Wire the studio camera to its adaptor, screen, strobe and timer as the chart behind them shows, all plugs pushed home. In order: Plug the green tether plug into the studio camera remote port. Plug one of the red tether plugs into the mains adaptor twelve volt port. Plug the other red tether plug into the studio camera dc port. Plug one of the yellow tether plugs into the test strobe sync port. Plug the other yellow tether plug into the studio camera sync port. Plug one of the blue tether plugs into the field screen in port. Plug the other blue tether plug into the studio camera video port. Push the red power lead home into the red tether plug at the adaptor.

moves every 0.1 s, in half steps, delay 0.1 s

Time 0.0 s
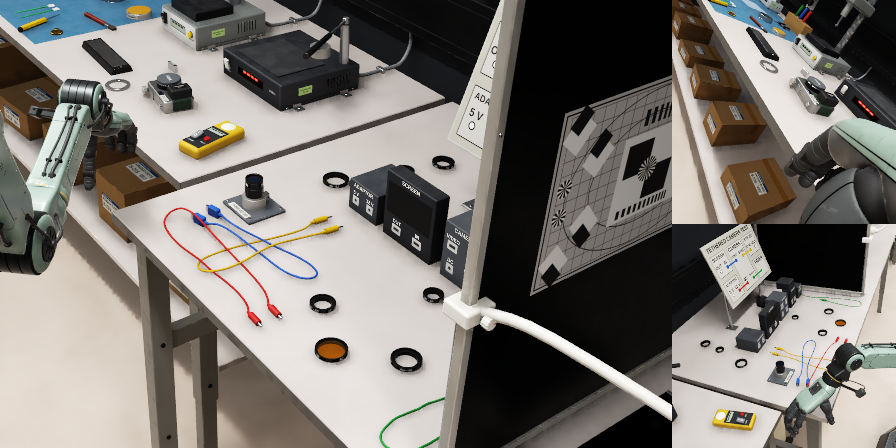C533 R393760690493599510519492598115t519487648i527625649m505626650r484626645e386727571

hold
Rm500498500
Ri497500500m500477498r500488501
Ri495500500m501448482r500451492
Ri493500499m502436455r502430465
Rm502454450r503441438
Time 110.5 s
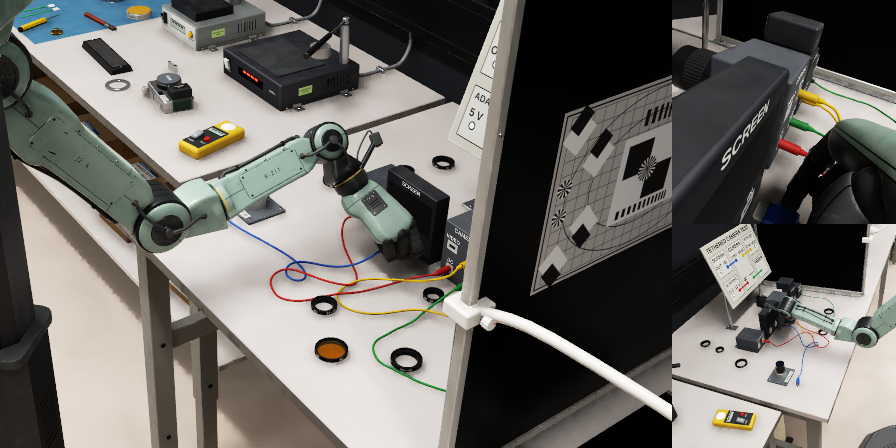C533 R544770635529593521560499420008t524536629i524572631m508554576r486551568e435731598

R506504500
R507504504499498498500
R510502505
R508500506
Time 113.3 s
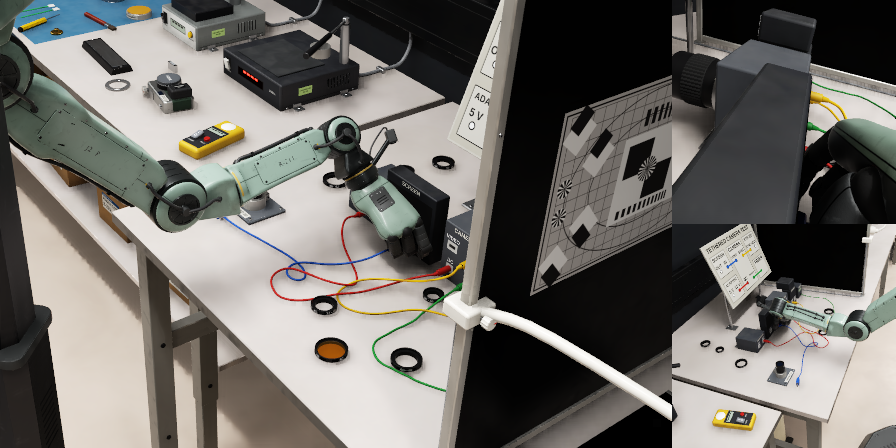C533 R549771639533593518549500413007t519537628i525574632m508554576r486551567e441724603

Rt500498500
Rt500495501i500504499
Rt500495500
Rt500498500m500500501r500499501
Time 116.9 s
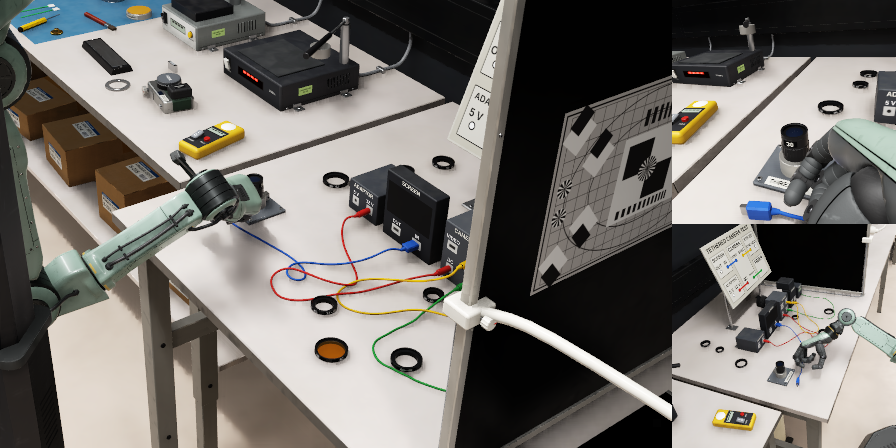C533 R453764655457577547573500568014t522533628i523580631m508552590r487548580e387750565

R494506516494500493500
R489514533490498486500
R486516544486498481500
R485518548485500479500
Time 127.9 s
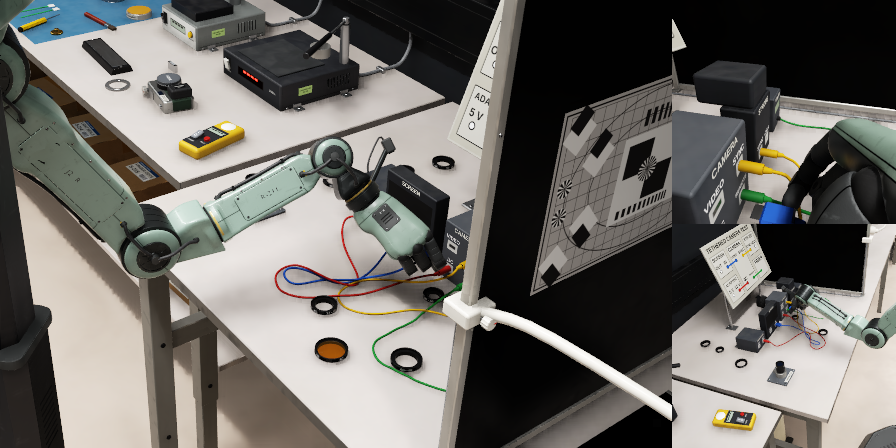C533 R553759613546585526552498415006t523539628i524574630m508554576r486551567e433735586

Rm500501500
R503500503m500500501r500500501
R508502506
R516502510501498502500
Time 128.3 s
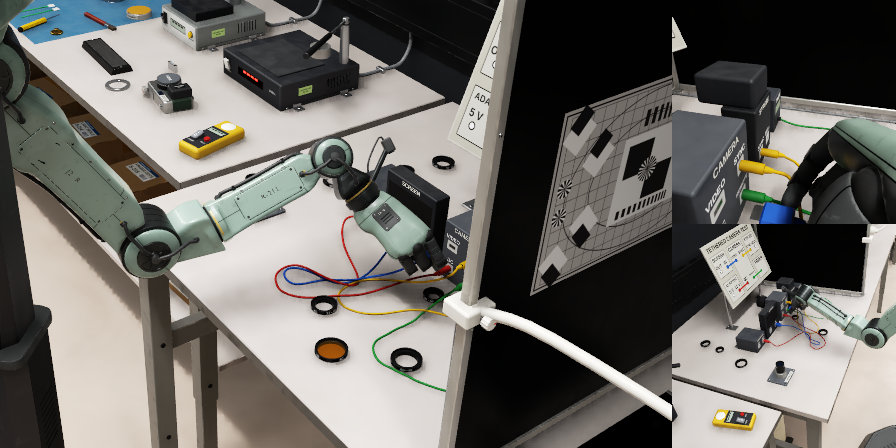C533 R554759613546585526552498415007t523538628i524574630m508554576r486551568e433735587

R522500516501496504500
R524498518501496502500
R519500513
R512500511
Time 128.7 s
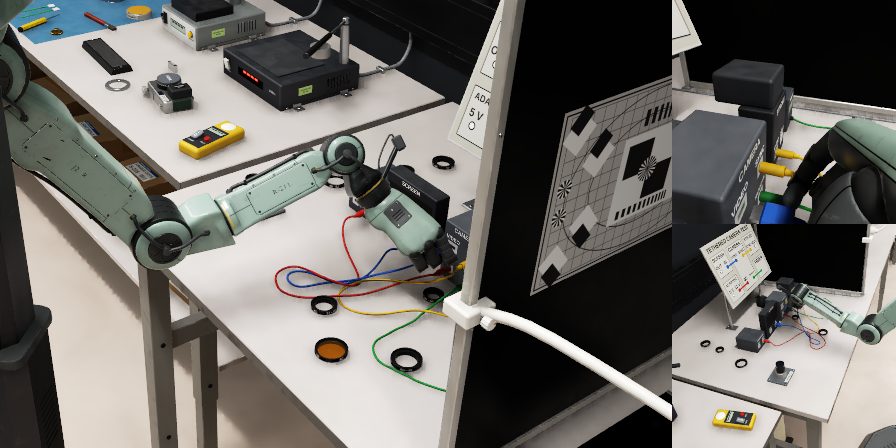C533 R559759617544586527554499416007t523538628i524574630m508554576r486551568e438732589

R509498508
R508498506
R506500505
R506500505i500496498
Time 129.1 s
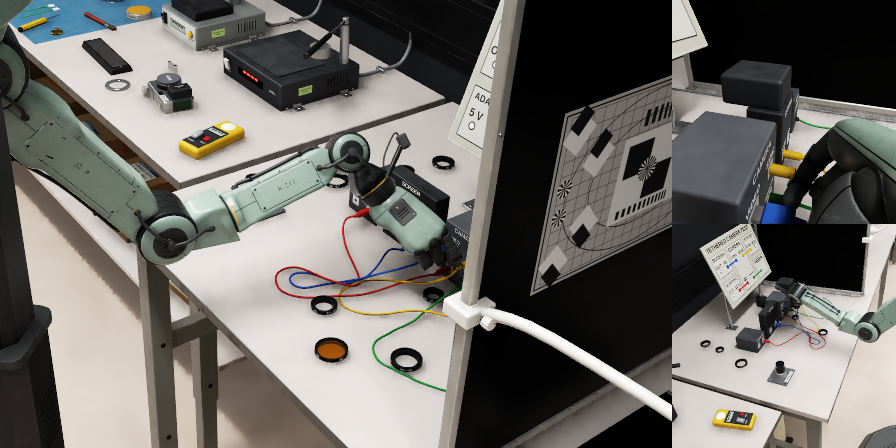C533 R560759618544585528554499416006t522538628i524574630m508554576r486551568e439731590

Rt501504499i500495498
Rt501505498r500500499
Rt502506498i501494498
Rt502507497i501493497m500500499
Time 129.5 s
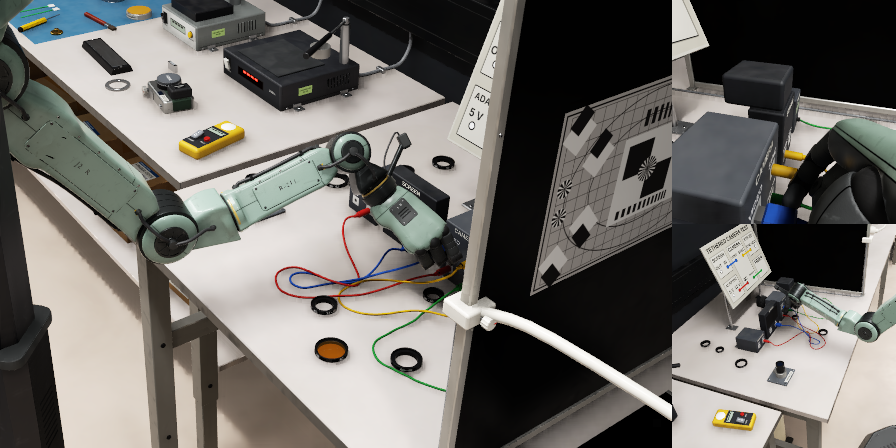C533 R560759618544585528554499416006t522538628i524574630m508554576r486551568e440730590

Rt502508497i502492496
hold
hold
R503500503t502513495i502487494m500500501r500500501
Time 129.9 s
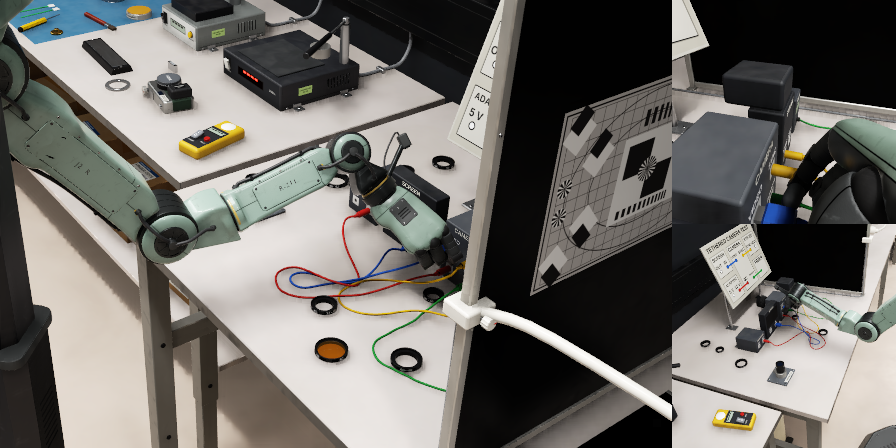C533 R560759618544585528554499416006t522539628i525574630m508554576r486551567e440730590

R504500507501504502500t503520491i503481490
R507498510501506502500t503520490i503481489
R510498514500508500500t504521490i504480489r500500499
R513498515i501479488m500500499
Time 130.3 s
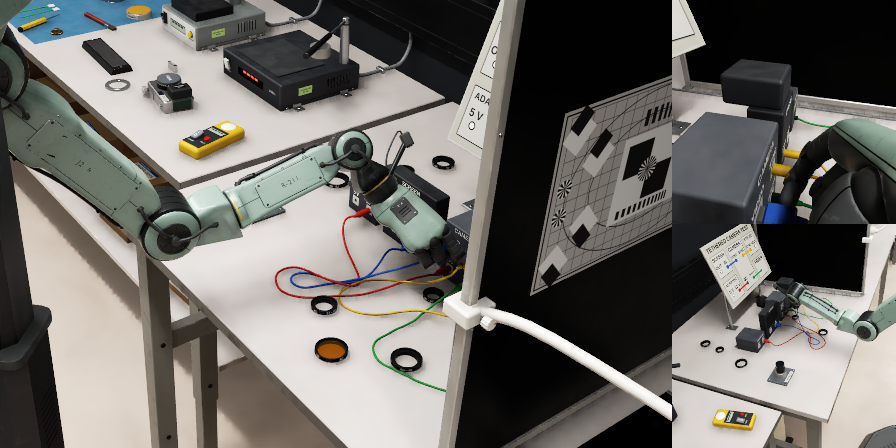C533 R561759619544586526551500414004t521540628i530573630m508554576r486551568e441729591

R515500514500502500500
R514502512
R514498512
hold
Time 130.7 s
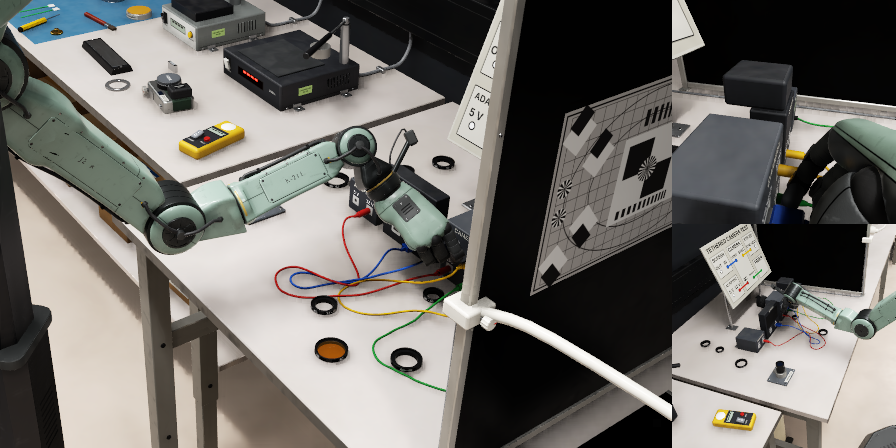C533 R562759620545586525549500413005t519540628i524574631m508554576r487551567e443727593

hold
hold
hold
R501500502t505516493i502484491
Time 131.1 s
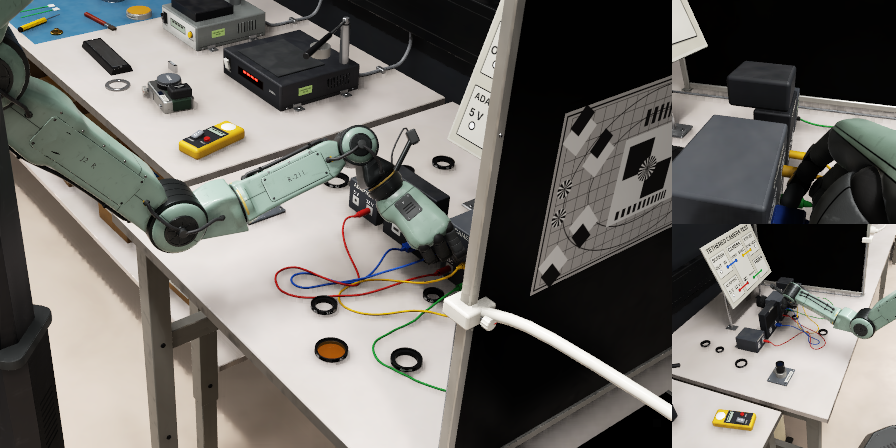C533 R563759621545586526549500413005t520540628i525574631m508554576r487551567e443727593

R500502500t502505498i501494498
R498502499t500499500i501500500
Ri501501500
R500502500t500499500
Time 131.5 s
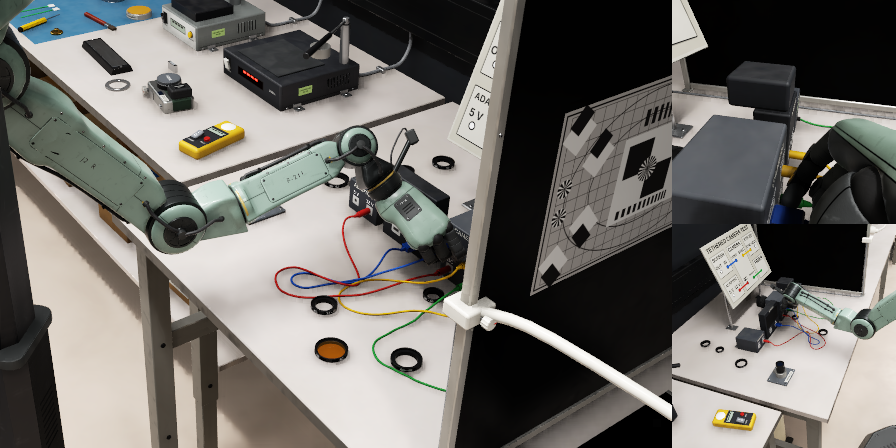C533 R563759621545585526550500413007t520538628i525575631m508554576r487551567e443727593

Rt500499500i500501500
Rt500497500i500503500
Rt499496500i499504500
Rt500497500m500500501r500500501
R498498499t501498500m500499506r500498506
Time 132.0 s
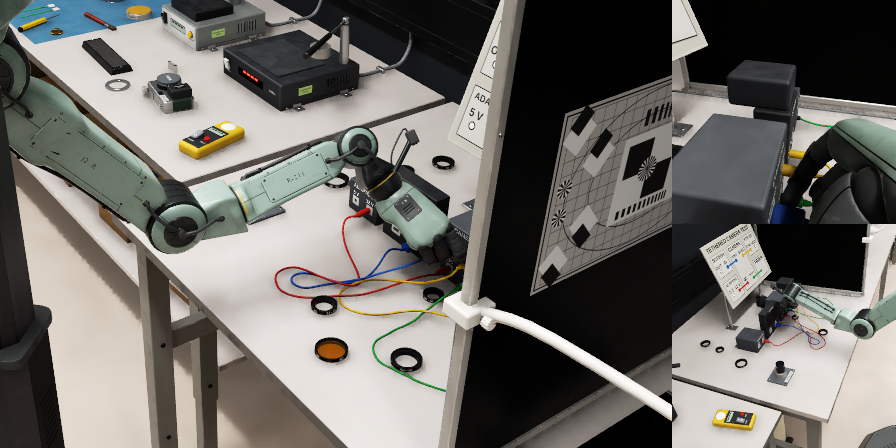C533 R563759621545586526549500413011t520536628i524578631m508554576r487551567e443727593

R495492497t502496500i499503499m500498509
R489484491502500499500t502492500i499506499m500498509r500499506
R478470482503496495500t501490502i499508499m499500507r500499506
R467458474505490490500t500494501i499506500m499501505r500499506
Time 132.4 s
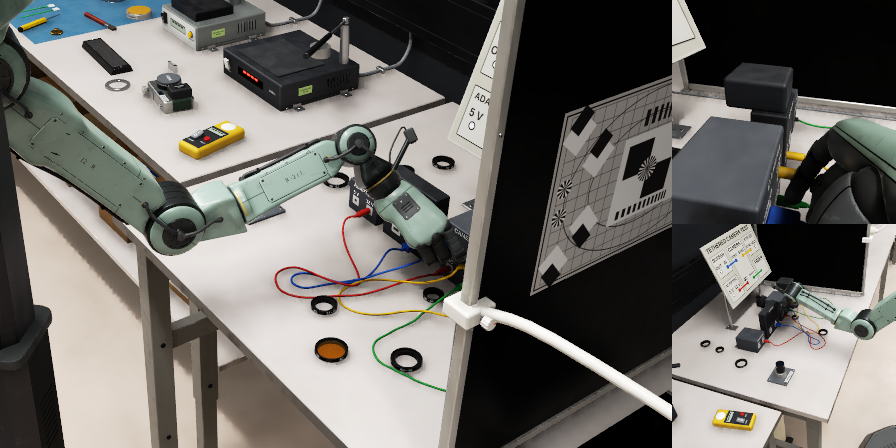C533 R561757620545585526549500413017t521531628i523582630m508552584r487549573e442728592

R457450467507488488500t500497500m500501503
R450446465509486487500
R443444463511484486500r500500501
R438444460511482486500
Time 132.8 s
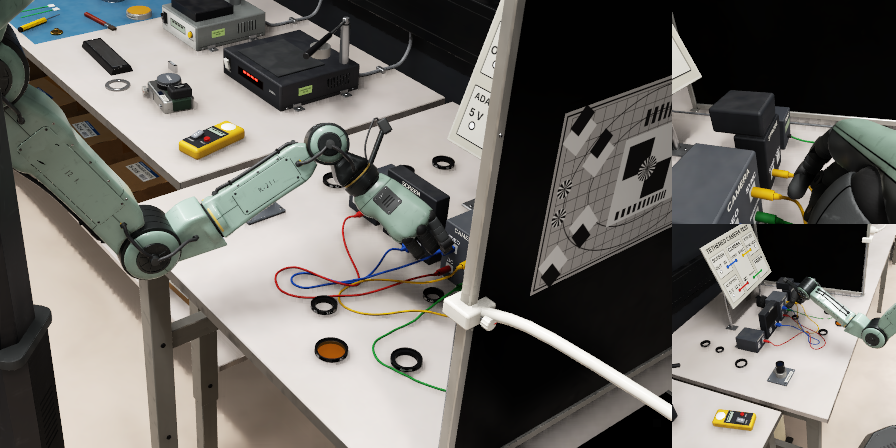C533 R553746614550580534557500418027t522524629i522588630m508552589r487548579e431737585

R432444462509480489500
R430442461508478491500
R435448463505480494500
R443454469503484497500
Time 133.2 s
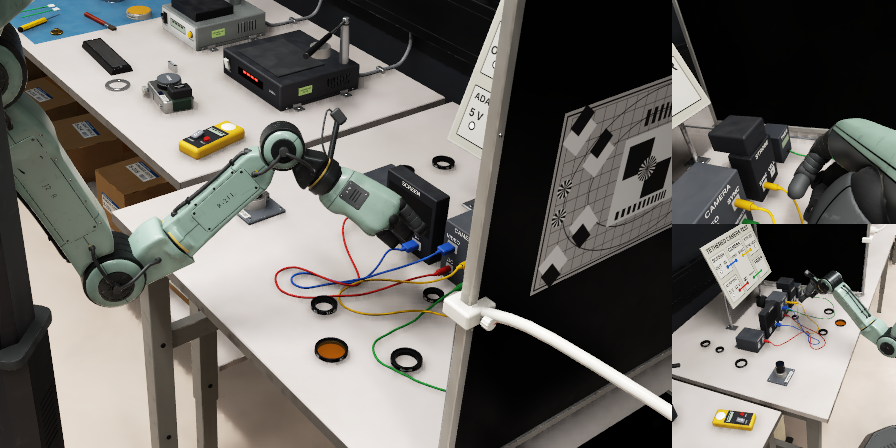C533 R538733605550572547568500427027t522524629i522588630m508553589r487548580e419744575

R460468479502488499500
R477482486500492500500
R490492495501494502500
R496496499
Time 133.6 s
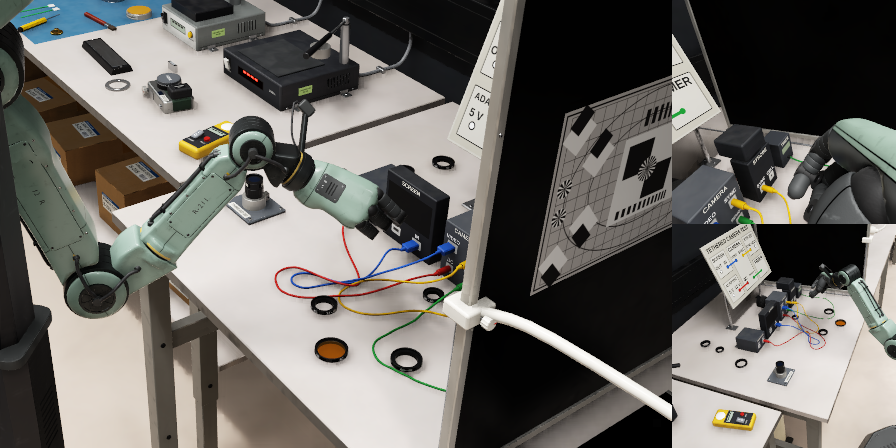C533 R528726600547571552575499434027t522524629i522588630m508553589r487548580e414746572

R500498500500500500500
R500500500
Rt500501500i500499500
R498506507t500504500i500496500
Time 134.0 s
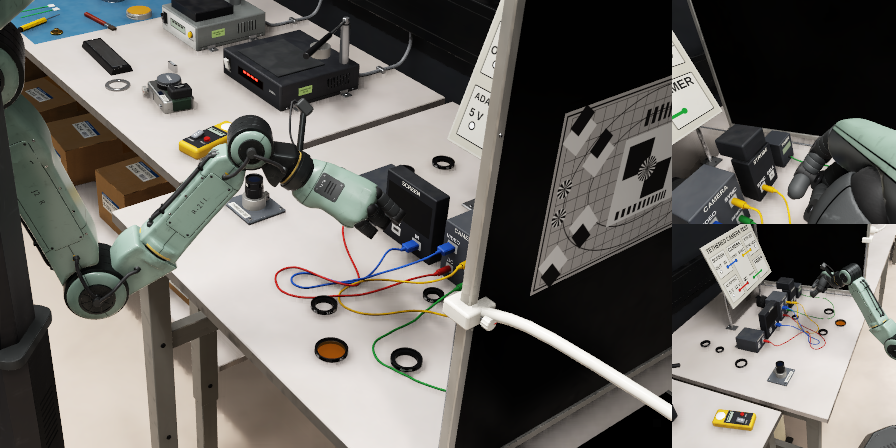C533 R528725600546571553575500434027t522524629i522588630m508553589r487548580e415746571

R495512518500502500500t501507500i501493500
R490522536502506499500t500510500i501490500
R485534555502508499500t500510500i501493500
R480542571500510500500i501495500
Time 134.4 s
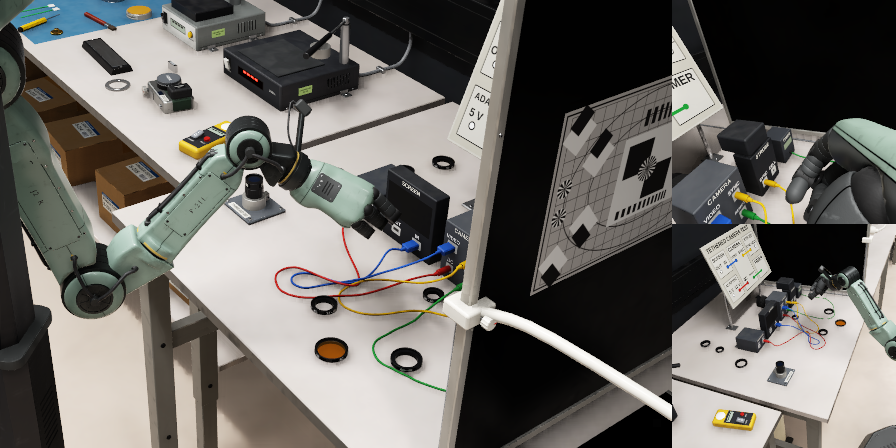C533 R527728604547571553574500433017t522531629i523581630m508553589r487548580e412746572

R477546582500510500500t500498500i500499500
R476548587498510501500t501499498i501493497m500500498r500500498
R476550587497510503500t500496500i500498500m500500501r500500501
R478548586495510506500t500501501r500500501
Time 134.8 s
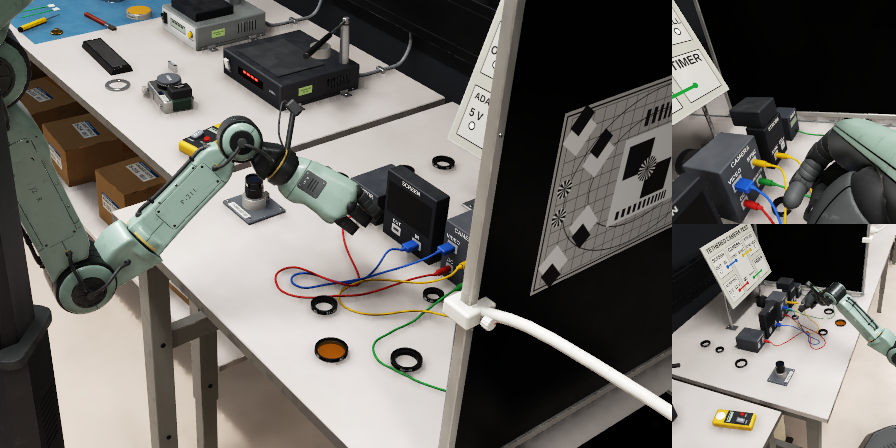C533 R522738621551571548568500427010t522535628i524576630m508553589r487548579e407747577

R478548586496510507500t500501500i500500501m500500501r500500501
R479548584495510510500t501509497i502492497m500500497r500500497
R481552581491510511500t500501500i500500501m499500500r500500499
R486558577489510514500t500501500i499500500m500500501
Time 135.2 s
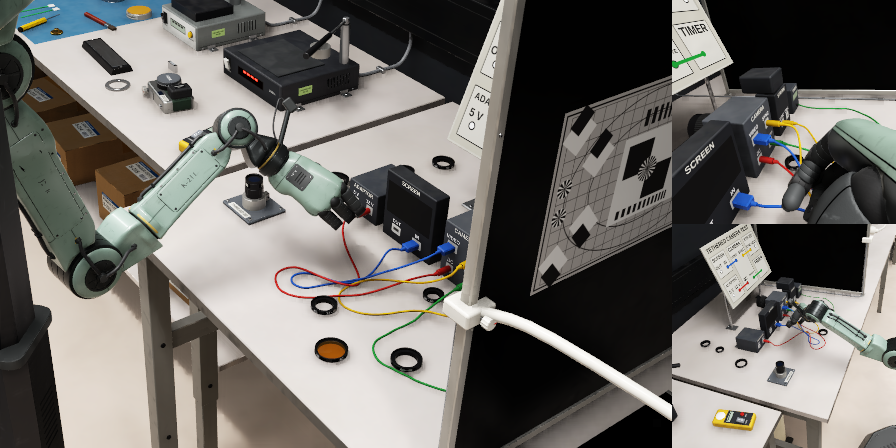C533 R517749640552575541562500421006t523537628i524572629m508552589r487548579e409745585

R492562571490510516500t499499502i498505502m500500502r500500502
R501560560492510515500r500500501
R512554547492508515500i500502501
R515540529493506512500
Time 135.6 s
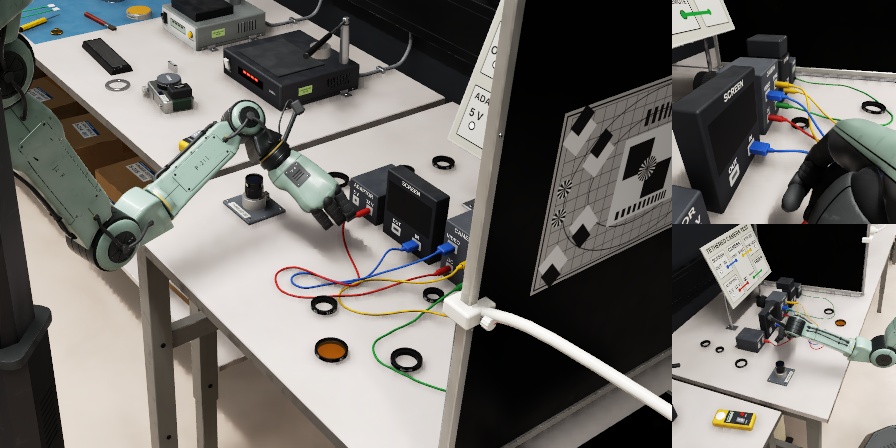C533 R515763655547583531555500416006t522538629i524574631m508552590r487548580e414740598

R513522517
R506510507499500502500
R502502501
hold
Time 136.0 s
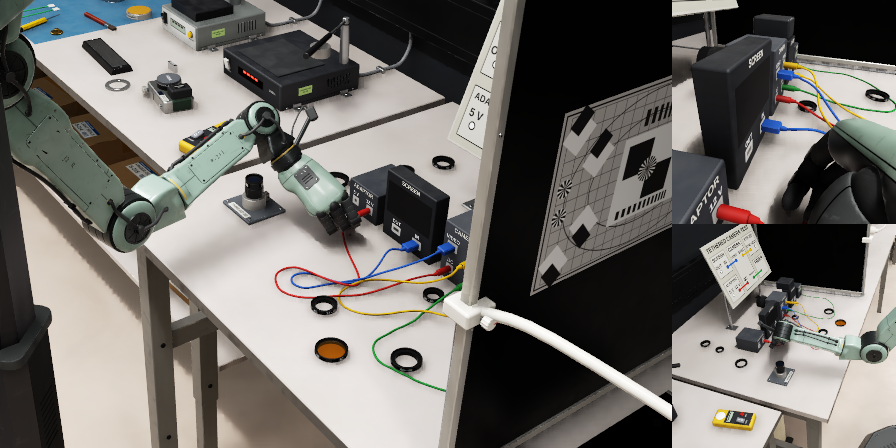C533 R517769660543586526552500415006t522538629i524575631m508552590r487548580e419736604

R500500500
hold
R503502503
R508502506
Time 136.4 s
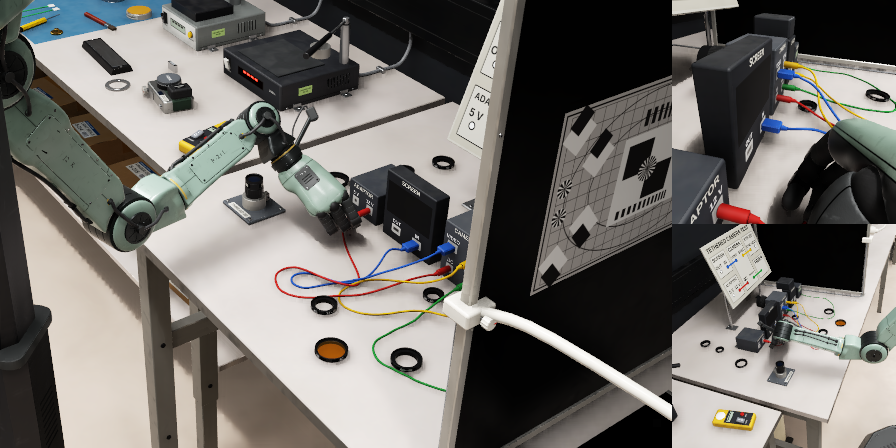C533 R518769660543587526553500415006t522538629i524575631m508552590r487548580e419736604

R514504511
R520508517
R517508516
R512506511
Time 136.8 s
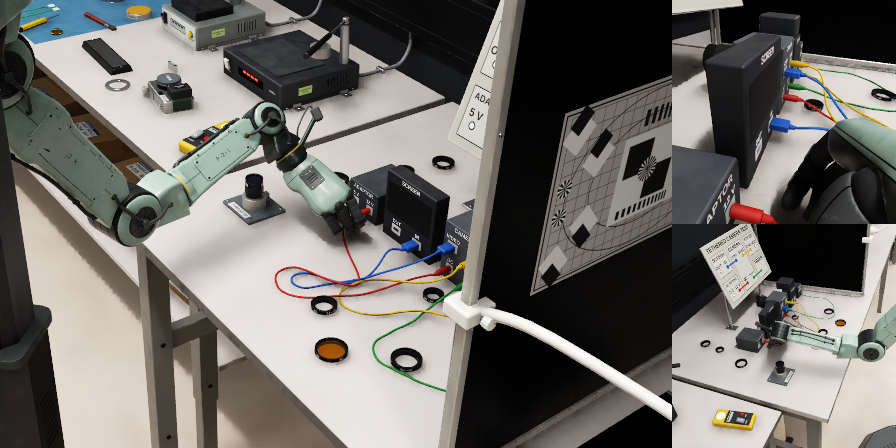C533 R520771662543587526553500415006t522538629i524575631m508552590r487548580e421734606

R508502506
hold
hold
Rt500501500i500499500
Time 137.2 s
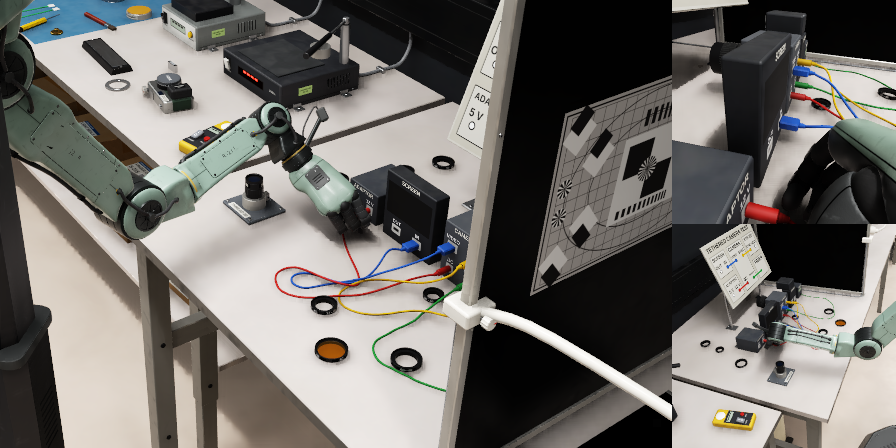C533 R522771664543587526553500415006t522538629i524575631m508552590r487548580e423732608

Rt500504500i500495500
Rt500505500i500494500
Ri500494500
Rt500503500i501494500
Rt500503500i501494500
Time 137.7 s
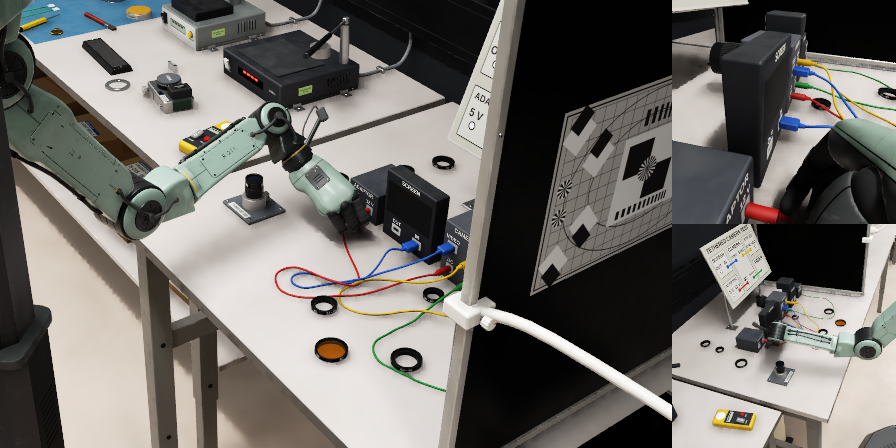C533 R522771664543587526553500415000t522543629i524569631m508552590r487548580e423732608

Rt500503499i500499499
Rt500501499
Rt501506497i501492496m500500499r500500499
Rt502513493i503485492m500500496r500500497
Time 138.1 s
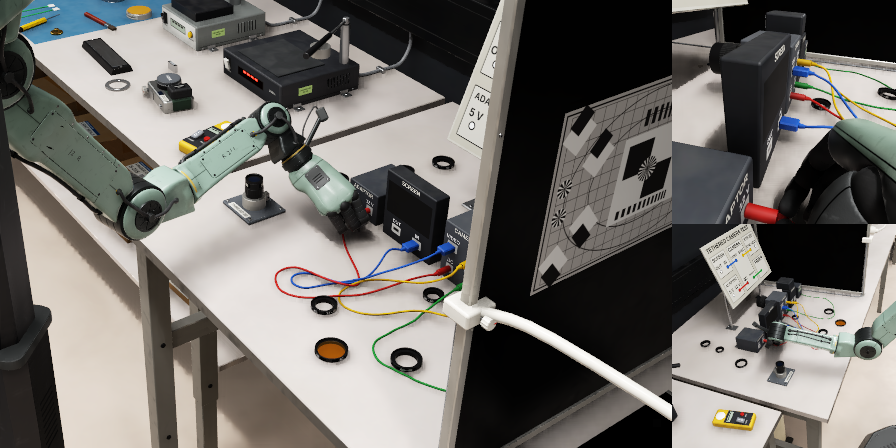C533 R522771664543587526553500415000t522544629i524567631m508552590r487548580e423732608

Rt502515492i503483491r500500496
Rt502516491m500500496
Rt502517490i503483489m500500496r500500497
Rt503519488i503481487m500500496r500500497
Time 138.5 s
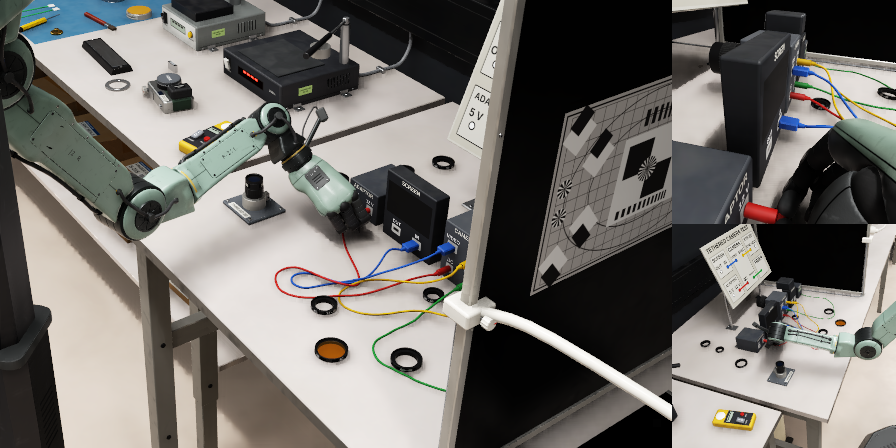C533 R522772664543587526553500415000t522545629i526566632m508552586r487548576e423732608

Rt503521487i503479486m500500496r500500497
Rm500500496r500501497
R501498502t504522486i505478485m500500496r500501497
Rm500500497r500501497
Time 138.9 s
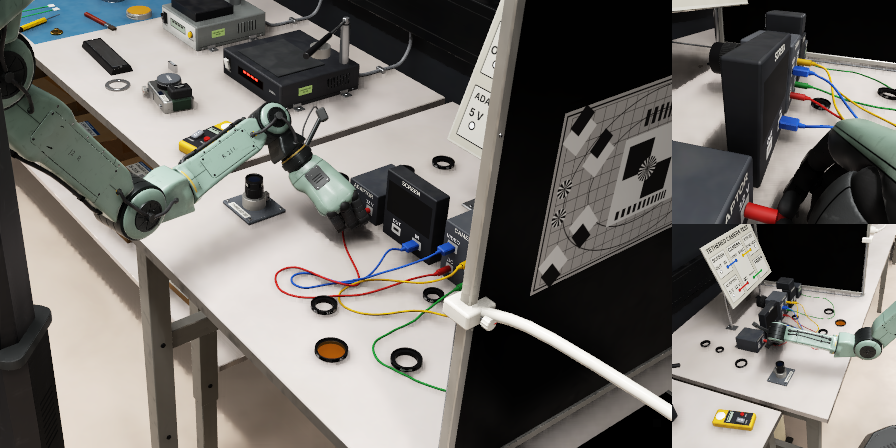C533 R522771664543587526553500415000t522545629i525565632m508553580r487549572e423732608

R501496504m500501497r500501497
R504496507
R507496510
R510494514r500502499
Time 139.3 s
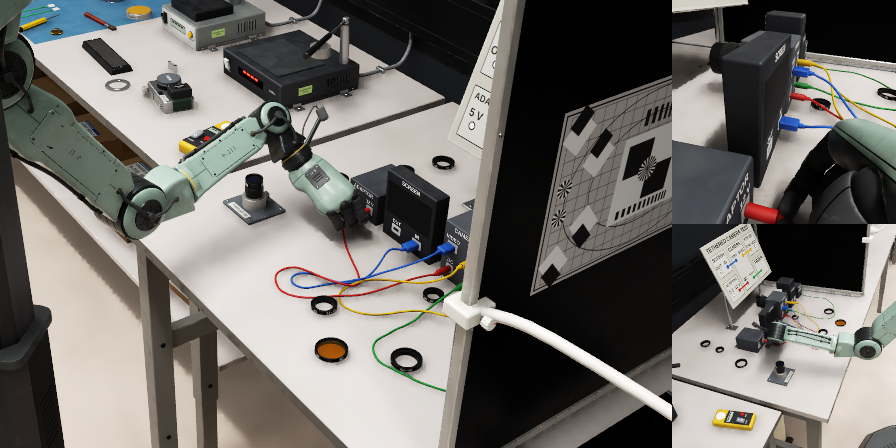C533 R522771664543587526552500415000t522545629i525565632m508554576r487550569e423732609

R512496513
R513496515
R513496515502498499500
hold
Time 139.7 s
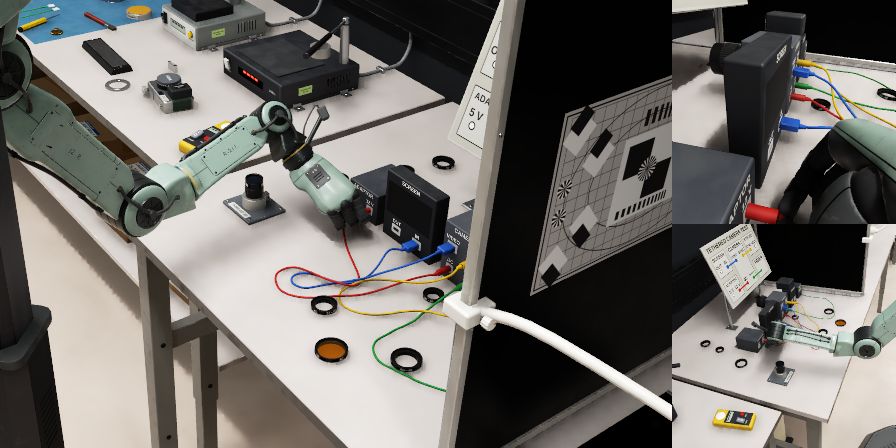C533 R523771664542587526552500415000t521545629i525566632m508554576r487552568e424731609

hold
R504498507500500500500t505521487i505479485
R498498501t503513492i503487491m500500504r500498503
R498500499t502501497i501500496m500498509r500496508
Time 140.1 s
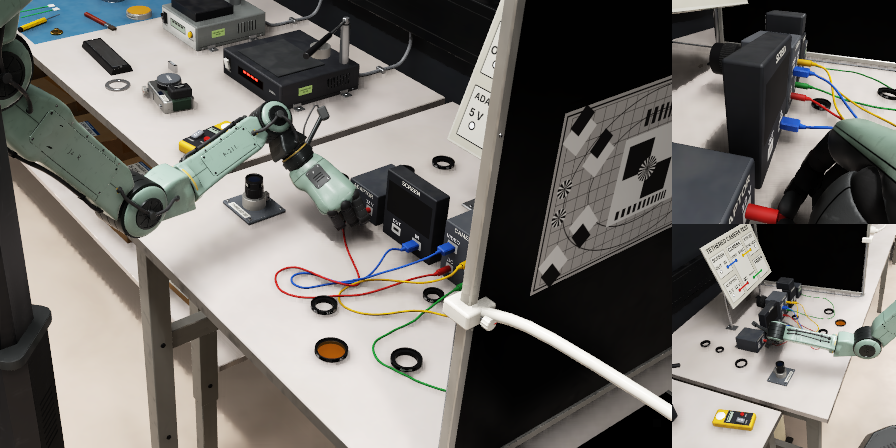C533 R523771664543587526552500415000t521545629i525565632m508554576r487552568e423732608

Rt501494500i499508499m500499508r500498507
Rt501493500i499509500r500499507
Ri499508501m500500503r500500506
Rt500498500i500502500m500500503
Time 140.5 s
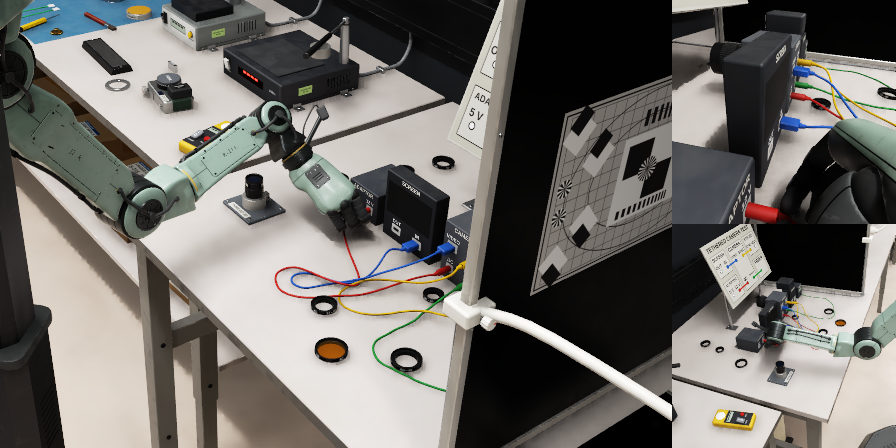C533 R522771664542587526552500415004t522540629i524573631m508552585r487549577e423732608

Rm500500505r500500502
Rt500499500i500501500
R497496497t500495500i499505500
R491488492t500491502i499508500
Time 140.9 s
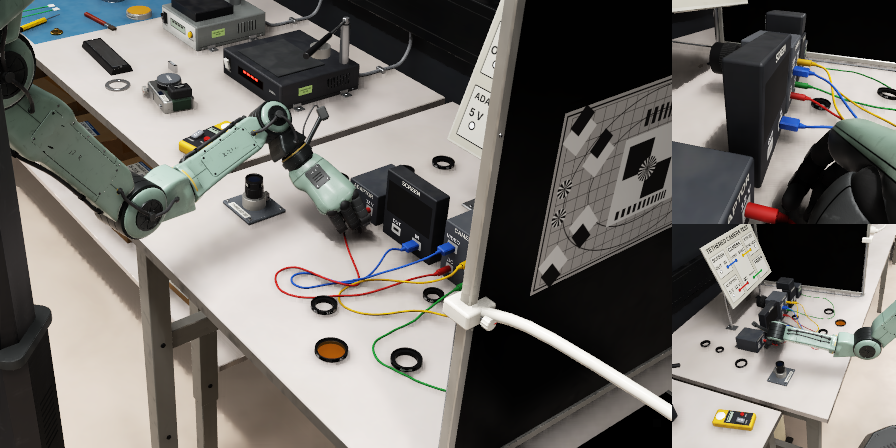C533 R522771664542587526552500415006t522538628i524575630m508552589r487549580e423732608

R481476485503498497500t500489502i499510500
R473464479506494492500t500490501i499509500
R465450473507492489500
R458442471509490487500t499497499
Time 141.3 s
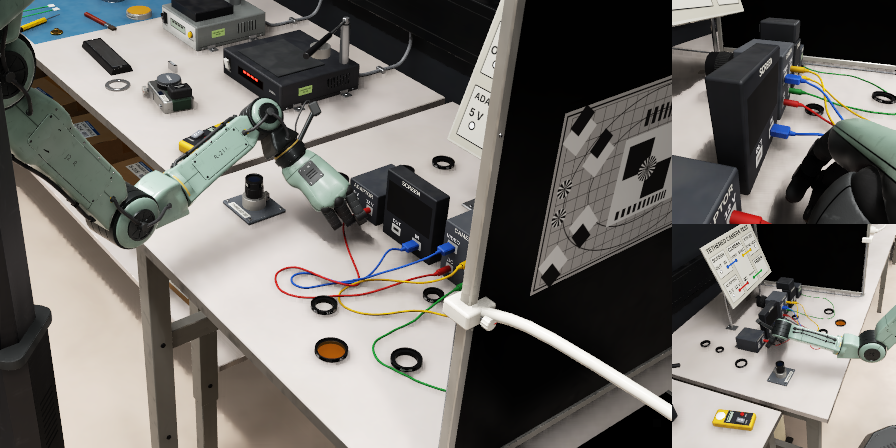C533 R519766661544585529554501416023t522527630i523586631m508552590r487549580e419736604

R455436470510486484500t500499499
R453430470510484484500
R452426473511486486500
R451424475509486489500
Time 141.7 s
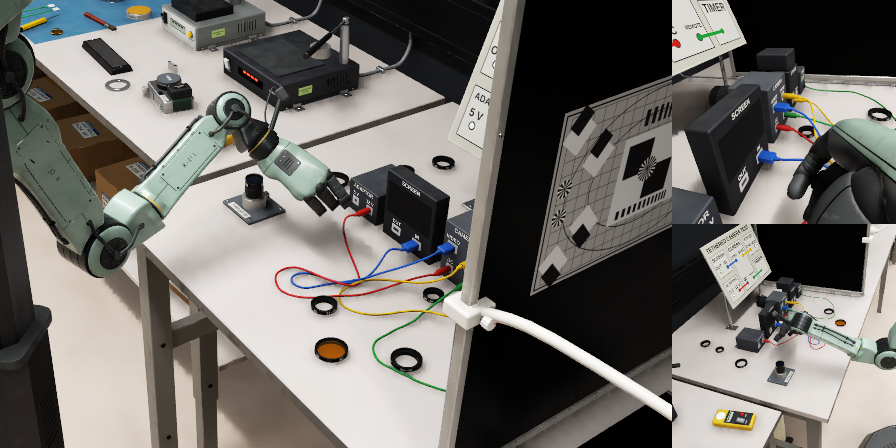C533 R509751655549577540562501422027t522524629i522588631m508552590r487549580e409743593

R451426475506484492500
R451428477505484494500
R456436480503486497500
R463446482502488499500
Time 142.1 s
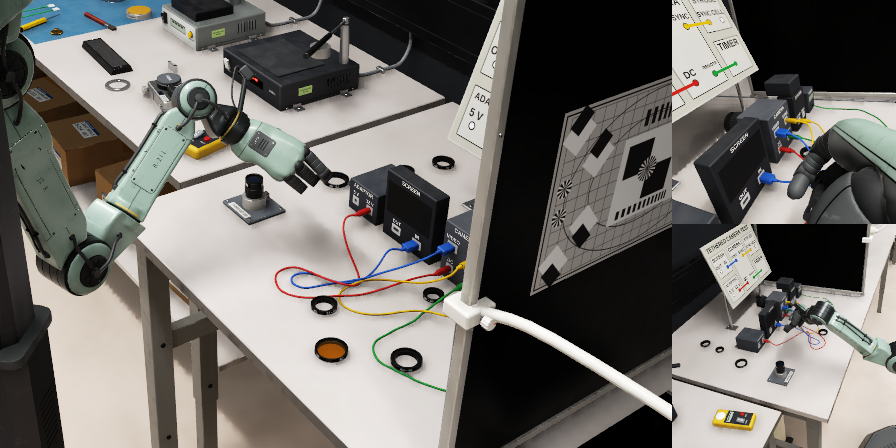C533 R498734649549572550571500429027t522524629i522588631m508552590r487549580e403746586

R476462489502492499500
R486478494
R493490498500498500500
hold
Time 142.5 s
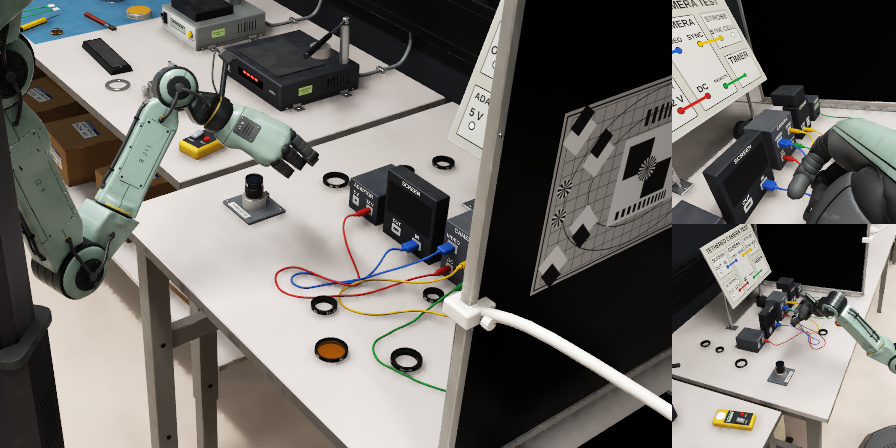C533 R492726646546571553575501434027t522524629i522588631m508552590r487549580e401747585

hold
hold
hold
hold
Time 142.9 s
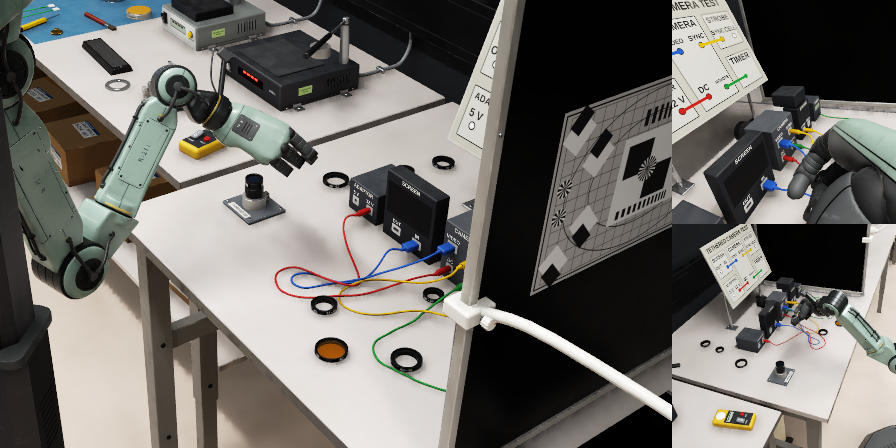C533 R492725646546571554575501434027t522524629i522588631m508552590r487549580e402747585

hold
hold
hold
hold
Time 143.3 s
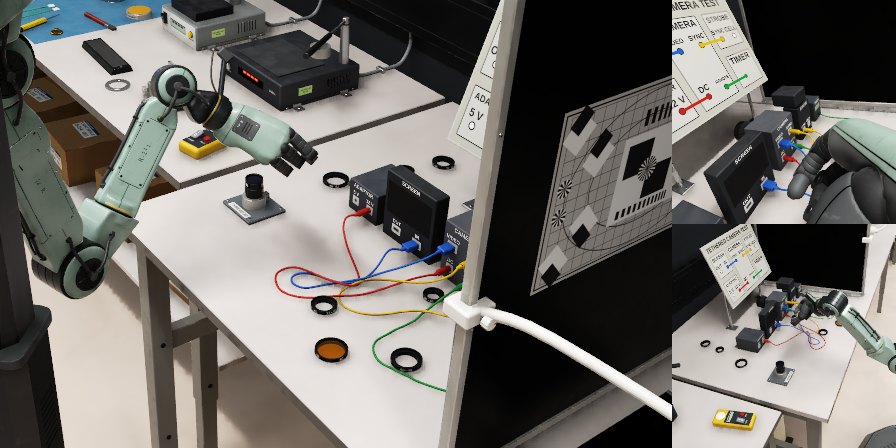C533 R492725646546571554575501434027t522524629i522588631m508552590r487549580e402747585

done
